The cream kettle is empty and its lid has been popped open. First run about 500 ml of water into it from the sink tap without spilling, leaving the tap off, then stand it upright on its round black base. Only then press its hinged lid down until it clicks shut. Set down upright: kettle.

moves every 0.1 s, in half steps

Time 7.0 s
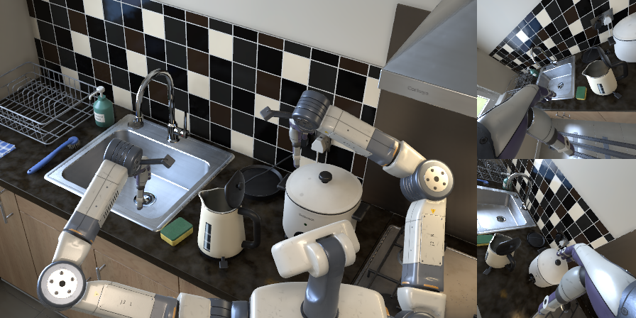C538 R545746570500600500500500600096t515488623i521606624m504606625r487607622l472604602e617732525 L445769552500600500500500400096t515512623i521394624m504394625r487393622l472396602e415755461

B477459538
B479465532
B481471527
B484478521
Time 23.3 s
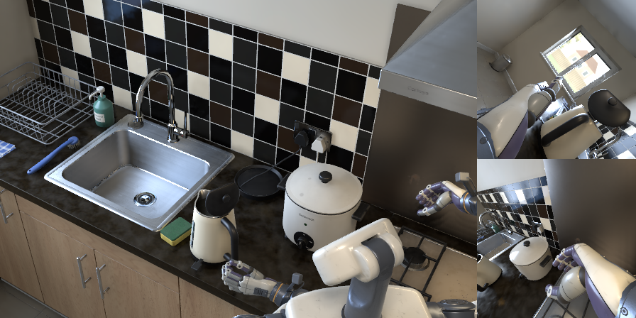C538 R633782560431571515522500598040t515519624i521574625m504574625r488575622l472577610e709766463 L510837559460488591591505541000t564404580i523419605m505414613r486421606l467429592e496851470

L495500510
L489500528500498500500
L482500547500494500500
L475500563500494500500
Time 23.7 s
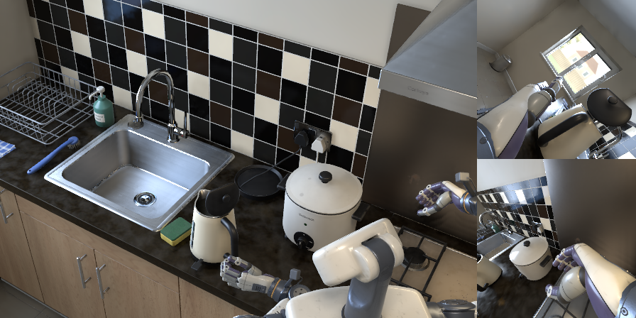C538 R633782560431571515522500598040t515519624i521574625m504574625r488575622l472577610e709766463 L508837564458488590590505542000t565405580i523419605m505415611r487421606l469431592e498850473

L474498570500494500500e513480552
L472498574500494500500e514476556
L477498568499494498500e519476552
L483500560499494498500
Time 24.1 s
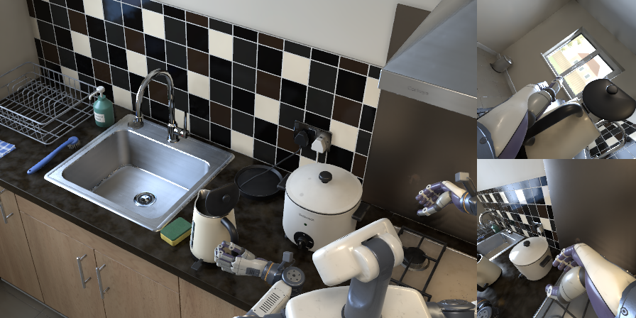C538 R633782560431571515522500598040t515519624i521574625m504574625r488575622l472577610e709767463 L503837578454487588588505547000t565405580i523419605m505415611r487421606l469431592e501846483

L496500548
L507500536
L518500524
L522500516
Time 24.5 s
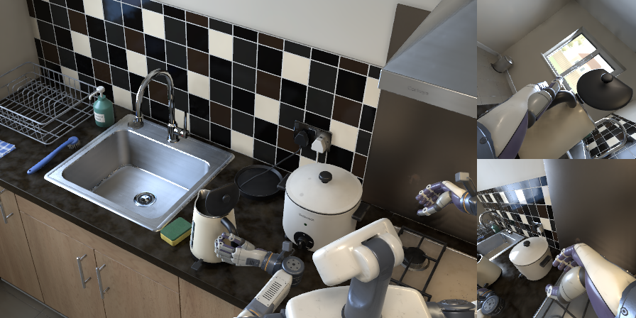C538 R633782560431571515522500598040t515519624i521574625m504574625r488575622l472577610e709766463 L504837586453487587588505548000t565405580i523419605m505415611r487421606l469431592e506842489

L521500509
hold
hold
Ll500501499
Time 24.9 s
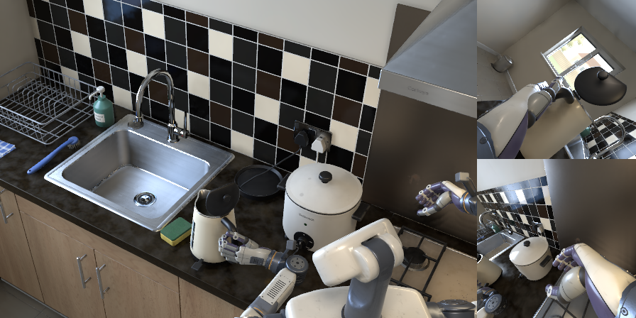C538 R633782560431571515522500598040t515519624i521574625m504574625r488575622l472577610e709766463 L506837587453488588588505548000t565405580i523419605m505415611r487421606l469431592e508842490

Li499513493m500515492r501514492
hold
Li500513493m500514492r500513492
Li500510491m500511490r500510490
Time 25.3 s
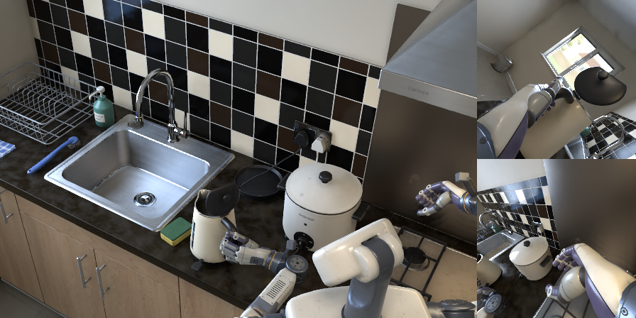C538 R633782560431571515522500598040t515519624i521574625m504574625r488575622l472577610e709766463 L506837587453488588588505547000t565405580i522434597m505432602r488437597l469431591e508842490

Li500509491m500510490r500509490
Li500508490m500508489r500508489
Li500499502m500507489r500506489
Lm500507489r500500501
